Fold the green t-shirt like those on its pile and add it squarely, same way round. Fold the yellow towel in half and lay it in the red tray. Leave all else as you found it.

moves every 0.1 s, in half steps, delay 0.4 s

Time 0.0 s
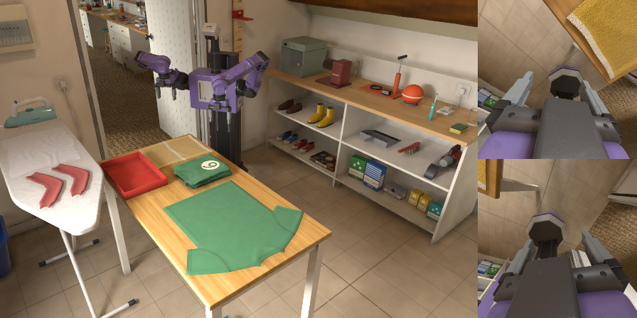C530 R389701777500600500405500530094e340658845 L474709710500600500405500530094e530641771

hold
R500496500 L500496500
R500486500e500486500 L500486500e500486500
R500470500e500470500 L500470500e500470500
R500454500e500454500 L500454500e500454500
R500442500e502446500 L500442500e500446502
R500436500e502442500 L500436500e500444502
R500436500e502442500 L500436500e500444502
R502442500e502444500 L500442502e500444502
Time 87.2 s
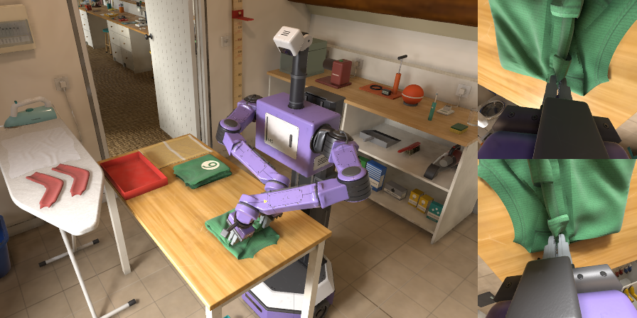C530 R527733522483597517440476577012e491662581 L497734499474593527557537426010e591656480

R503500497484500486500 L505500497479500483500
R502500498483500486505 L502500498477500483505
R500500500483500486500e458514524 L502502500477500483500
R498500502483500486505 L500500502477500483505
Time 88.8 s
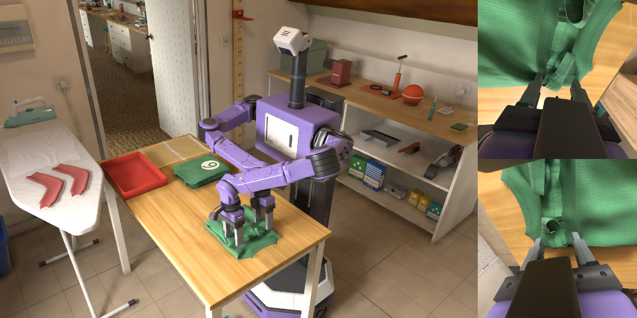C530 R526733522507599485440517578058e470667595 L498733500507599485560484422058e567642489

hold
hold
hold
R498502500498500500500 L501502504498500498500
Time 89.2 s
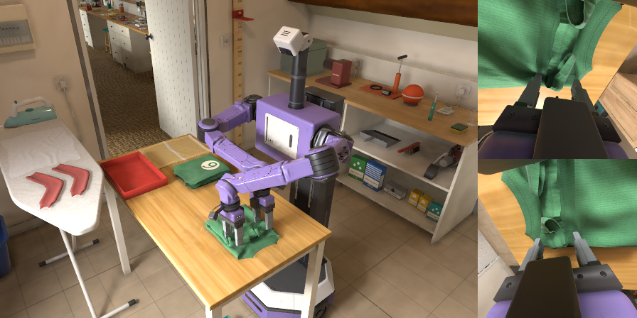C530 R526733522508598484440517578061e469668595 L498733500508598484560483422061e566642489

R496504501 L501504506e494506501
R493508503496500499500 L500506508499500496500
R493508503496500499500 L500508508499500496500
R493508503496500499500 L502508509497500495500
R496506501496500499500 L502508509
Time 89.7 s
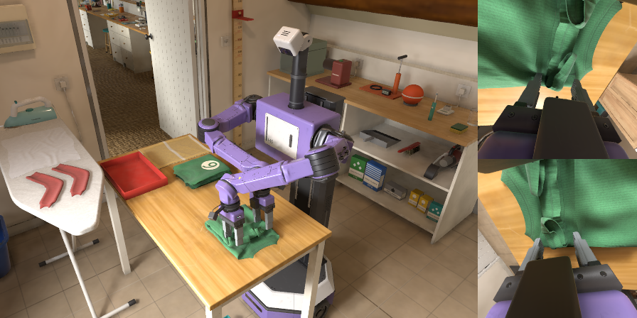C530 R526733522508598484440517578061e469668595 L498733500508598484560483422061e566642489

R501504494496500499500 L508504500497500497500
R509502486 L512502490
R517502479498500498500 L516500481
R519500477 L517502477
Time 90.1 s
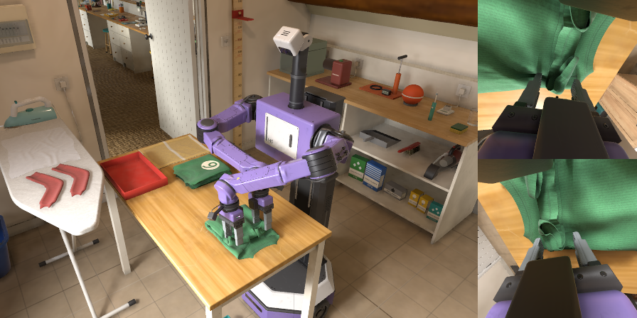C530 R525735522508598482440519578061e468669597 L498735501510598483560481422061e564643489

R519500477e520510484 L518500475
R517500477498500500500 L517500477498498498500
R519500477 L519500477
R517500477498500500500 L519500477
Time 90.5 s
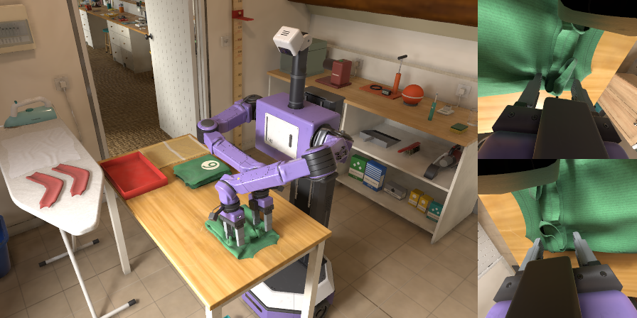C530 R526735520509598480440521577061e469669596 L500735500511598482559479423061e565642489

R519500477 L519500477498500500500
R517500477498500498500 L519500477
R519500477 L517500477e518506492
R517500477 L517500477498500498500e522506490
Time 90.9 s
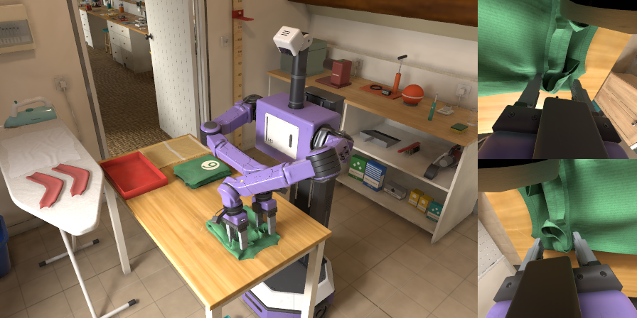C530 R529735516509597480441522577061e472670593 L503735497512598482560478423061e568642488

R517500477498500500500 L517500477
R517500477 L517500477
R519500477496500499500e521510488 L517500477498500500500
R517500477 L519500477
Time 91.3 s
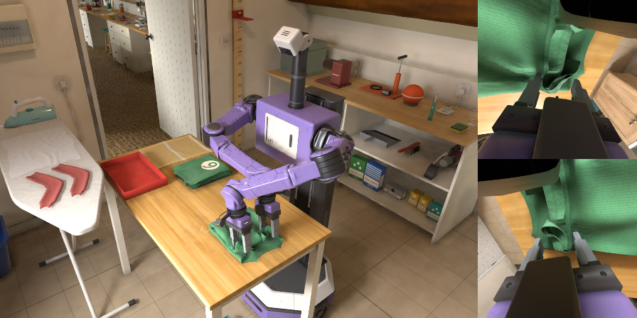C530 R532735513510597479441523577061e476671590 L506735493512597481560477423061e571642487

R519500479 L519500477498500500500
R517500477 L519500477498500498500
R519500477498500498500 L517500477
R517500477 L517500477498500498500
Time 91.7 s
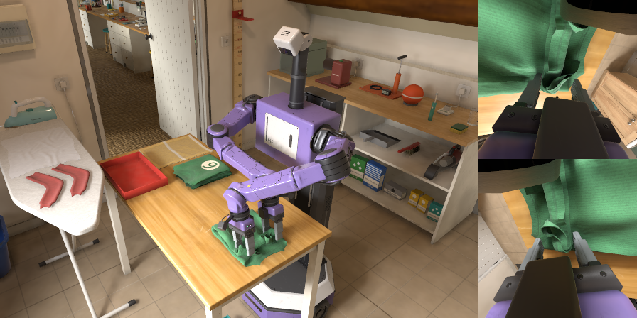C530 R535735509510597478441523577061e480671588 L509735489513597480559476423061e574643485

R519500477 L517500477
R517498479498500500500 L517498479
R514486484e516500493 L512486484
R508470493e508494493 L506472491
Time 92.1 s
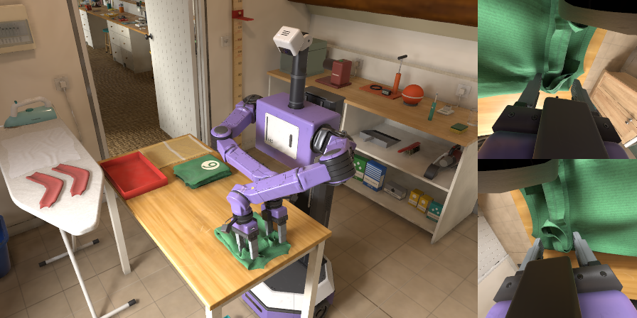C530 R538735505511597478441524577061e484672585 L512735485514597479559475423061e578643484

R502458498500500500500 L501460496
R502454502 L498456500
R500454502502500502500 L498454500502500502500
R502458500 L500456500e516488501
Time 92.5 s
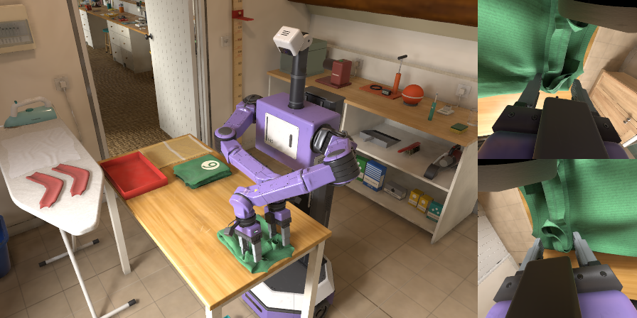C530 R541735501511597477441525577061e488672583 L514735481514597479559475423061e581643484

R502470500 L500468500e512494501
hold
hold
hold
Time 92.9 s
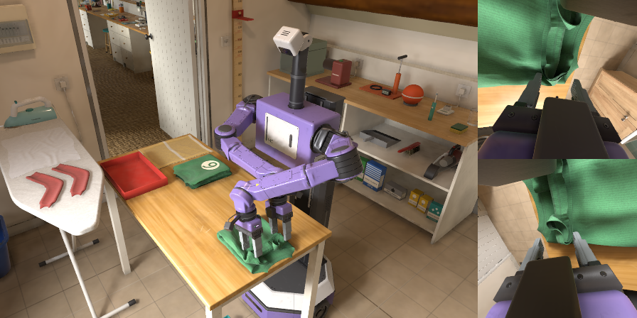C530 R541728501511597477441525577061e488669583 L514728481514597479559475423061e583640484

hold
hold
hold
L500500500
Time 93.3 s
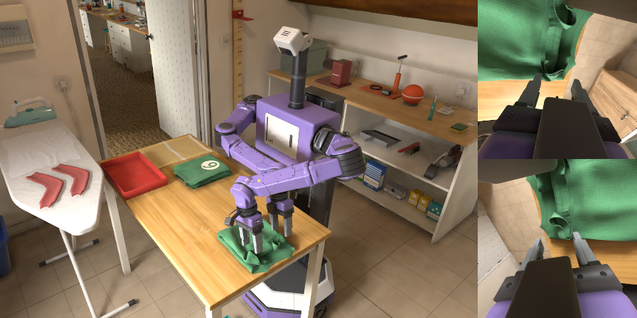C530 R541724501511597478441524577061e488667583 L514724481513597480559476423061e585639484

R494498507 L495498505
R488494516 L487494514
R482490529500500500496 L478492526500500500496
R476490538e456496523 L472490535
R470490545502500498497e451498528 L467490542500500498497
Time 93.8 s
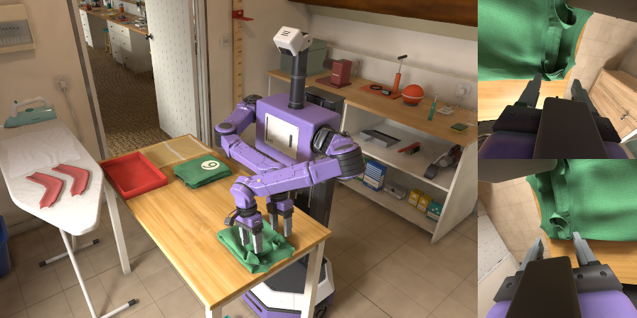C530 R541724501511597478441524577061e488667583 L514724481513597480559476423061e585639484

R467492548e448498532 L462490545
R466494552502498498497e445496537 L459494549500500500497
R464496556e447496538 L459496550
R463498558502500498497e449496540 L458498552500500500497
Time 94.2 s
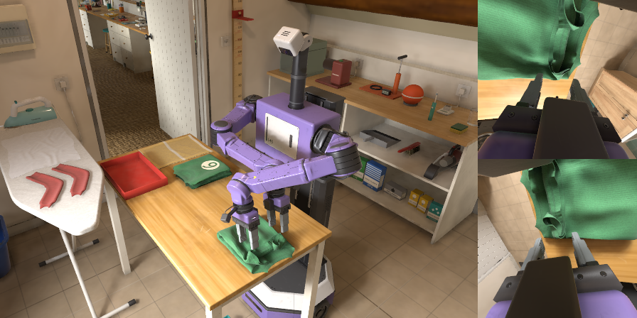C530 R538723506511597477441524577054e483665585 L511723485513597480559476423054e581638485

R461500559502500498500e448496544 L458500554
R461506557e452502545 L458506554502500500497
R459512557502500500500e456502544 L458512554
R462516553502500500495e457504546 L459516550502500502500
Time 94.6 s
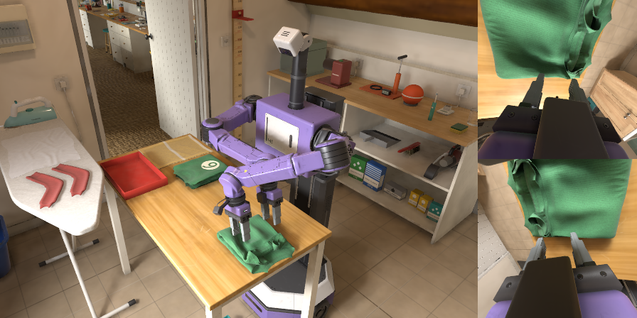C530 R533721515512597478440524576048e474665591 L504721493514597480559476423048e573636488

R464524554e462510545 L461524551
R465526548502500500500e467510542 L461526547502500502496
R468528544e471510539 L466528544
R471528539502500502497e476510534 L472528537
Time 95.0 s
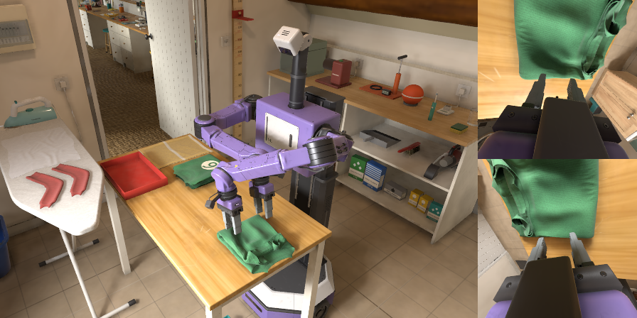C530 R526723524512597479441524577043e466665599 L497723502514597480559476423045e565635492

R474526533e481516531 L475526531
R482520527e484510525 L480520524
R490512516502500500500e491504514
Re497504505
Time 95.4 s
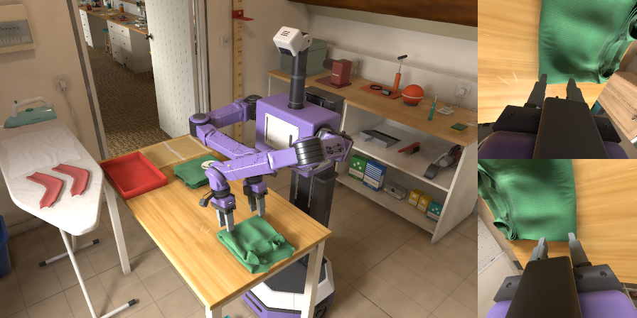C530 R520727533512597479441523577040e460667606 L491727510513597481559477423041e557638496

hold
hold
hold
R500502500 L500502500
